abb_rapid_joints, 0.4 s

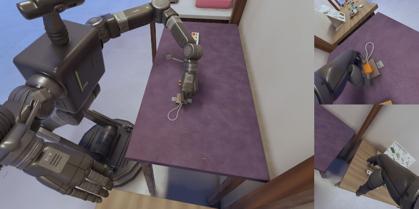R joints 6 85 52 129 -85 102 -144, 332 -379 1055, 0 0 -100, 100 0 0, 96, tips 15 -12 123, 21 106 124, 4 106 125, -13 107 122, -28 104 102. L joints 105 44 -108 96 121 -49 -46, 493 118 820, -3 0 -100, -11 99 1, 19, tips 17 -23 107, 17 -69 108, 7 -45 63, -10 -42 56, -22 -41 51. Torso joints 191. Base. Camera 540 -454 1480, -19 59 -78, 96 26 -3
T_ROB_R: MoveAbsJ [5.8,85.0,52.1,129.2,-85.2,101.8,-144.0], vmax, fine, tool0;
T_ROB_R: g_MoveTo 96.0;
T_ROB_R: Set_thumb [14.9,-12.0,123.1];
T_ROB_R: Set_index [21.1,105.6,124.2];
T_ROB_R: Set_middle [3.9,106.3,125.3];
T_ROB_R: Set_ring [-12.5,106.7,121.6];
T_ROB_R: Set_little [-28.2,104.3,102.2];
T_ROB_L: MoveAbsJ [105.5,44.3,-108.1,96.1,121.2,-48.6,-46.0], vmax, fine, tool0;
T_ROB_L: g_MoveTo 19.3;
T_ROB_L: Set_thumb [16.6,-22.8,106.7];
T_ROB_L: Set_index [16.9,-69.1,108.0];
T_ROB_L: Set_middle [6.5,-45.1,62.8];
T_ROB_L: Set_ring [-9.6,-42.2,56.4];
T_ROB_L: Set_little [-21.9,-41.5,51.0];
Set_torso [190.9];
Set_base [0.0,0.0,0.0];

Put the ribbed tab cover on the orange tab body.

T_ROB_L: MoveAbsJ [105.0,44.2,-108.2,95.9,121.1,-48.4,-45.9], vmax, fine, tool0;
T_ROB_L: g_MoveTo 3.8;
T_ROB_L: Set_thumb [16.5,-27.1,104.8];
T_ROB_L: Set_index [17.9,-61.7,105.4];
T_ROB_L: Set_middle [6.5,-44.3,63.2];
T_ROB_L: Set_ring [-9.7,-42.3,56.3];
T_ROB_L: Set_little [-21.5,-41.5,51.2];
Set_base [-0.1,0.1,0.0];
